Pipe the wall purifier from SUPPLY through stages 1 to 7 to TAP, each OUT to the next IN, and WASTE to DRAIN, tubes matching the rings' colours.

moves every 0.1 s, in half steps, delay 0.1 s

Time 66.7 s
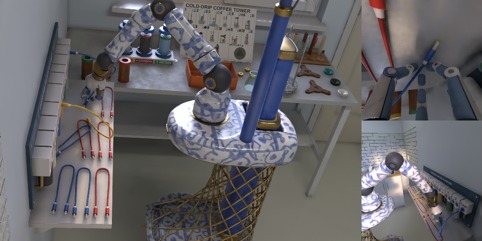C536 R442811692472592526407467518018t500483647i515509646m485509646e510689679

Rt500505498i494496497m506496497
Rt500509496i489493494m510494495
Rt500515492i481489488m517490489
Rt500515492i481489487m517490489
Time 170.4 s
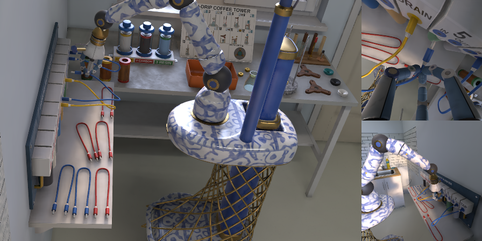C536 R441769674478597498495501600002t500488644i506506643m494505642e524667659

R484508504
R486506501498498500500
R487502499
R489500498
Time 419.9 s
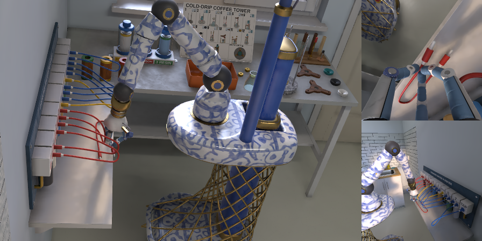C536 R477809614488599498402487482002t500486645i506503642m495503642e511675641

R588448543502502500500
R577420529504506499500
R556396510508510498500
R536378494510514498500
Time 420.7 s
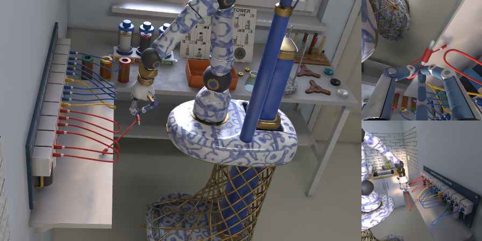C536 R497767619488599509401488498002t500486645i506503642m495503642e558652640

R504358474508538498500
R502360475508540498500
R502360475508540498500
R501360477508538498500e502500491
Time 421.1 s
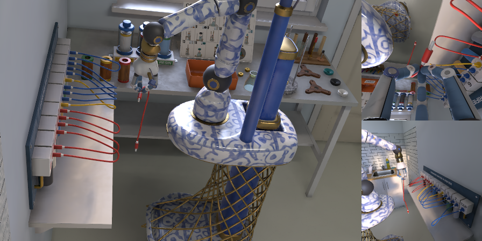C536 R498737614491598517404487524002t500486645i506503642m495503642e575652633

R499366480508538500500
R488402494504536501500
R478442511500530502500
R475468516498522500500
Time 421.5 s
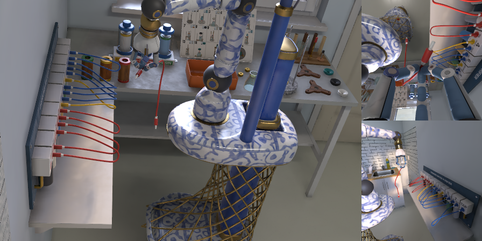C536 R496714611496597522413485547002t500486645i506503642m495503642e573652632

R484480510500514500500
R493490504500508502500
hold
hold
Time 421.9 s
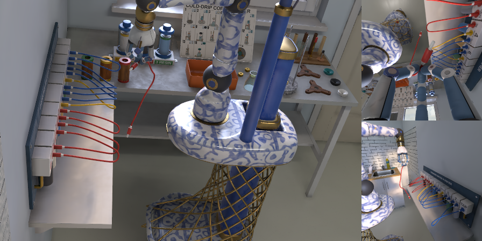C536 R493710613497597522418485556002t500486645i506503642m495503642e569652634

hold
hold
R501500479498506500500
R503500458495514503500
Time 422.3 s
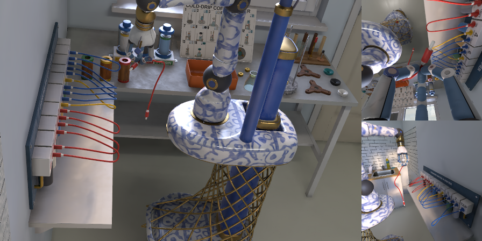C536 R494710613497597522419485556002t500486645i506503642m495503642e569652634

R503500442493520506500
R504500427491524506500
R508500400490530509500
R510500376486538511500
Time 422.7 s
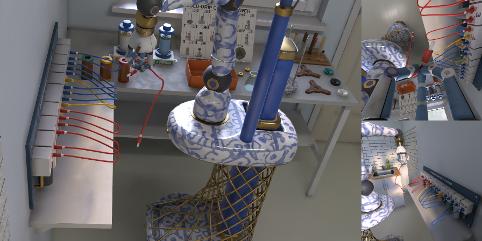C536 R494710599496598518429485569002t500486645i506503642m495503642e563652636

R514500363484540512500
R515498361482540512500
R515500361482542512500
R510500364484542512500
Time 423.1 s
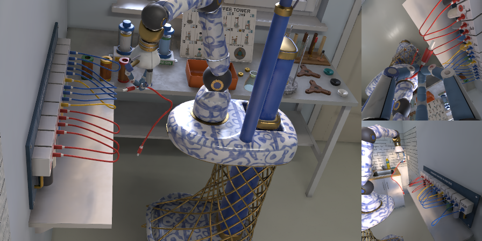C536 R497710570492599509454488588002t500486645i506503642m495503642e546655635

R488500378484540512500
R458502397484538512500
R419502424484536512500e443550433
R389504446486536511500
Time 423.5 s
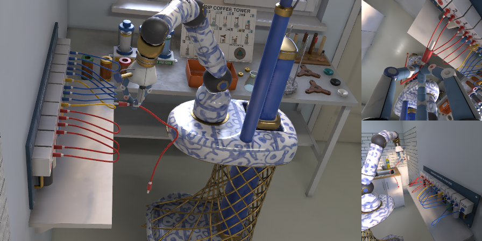C536 R492710545486599503482495598002t500486645i506503642m495503642e532663620

R376508461486534511500
R384514467488530511500
R413530481492522508500
R442548491496514507500
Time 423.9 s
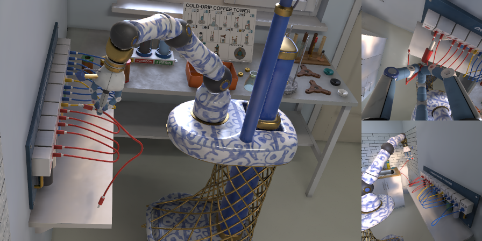C536 R469713537480598498506503600002t500486645i506503642m495503642e522677605

R470562505497506505500
R489572513e486486544
R495576524e487482550
R493574532e489482550
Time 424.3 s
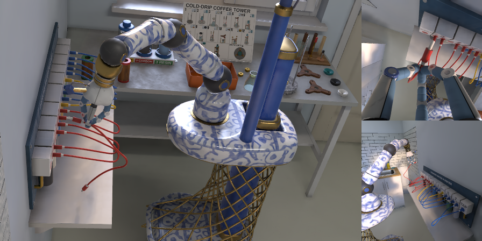C536 R463728538478598498510504599002t500486645i506503642m495503642e518679608

R488574548e492482553
R485574561e495482557
R484574572e495484557
R482572574e496488552
